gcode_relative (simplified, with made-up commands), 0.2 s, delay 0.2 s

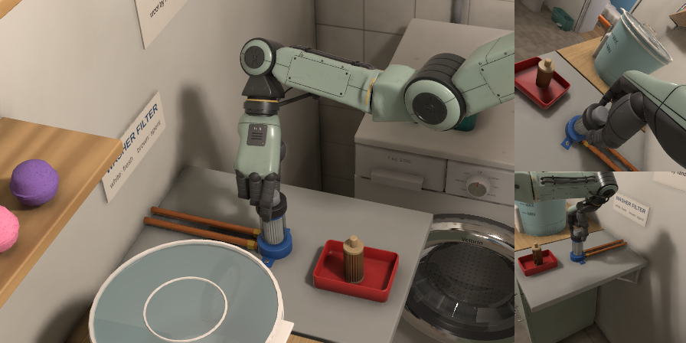R 681 -13 126, 0 0 -100, -16 99 0, 38, tips 19 17 149, 20 95 150, 8 53 89, -13 49 79. Base. Camera 191 1058 1198, 33 -69 -65, -93 -37 -8

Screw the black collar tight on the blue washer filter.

G91 G1 X-0.1 Y0.4 Z0.0 A0.0 B0.0 C-7.8 S20.4
M100 (thumb) 1.1 1.9 -0.5
M100 (index) 0.4 -2.0 -0.4
M100 (middle) 0.0 0.0 -1.6
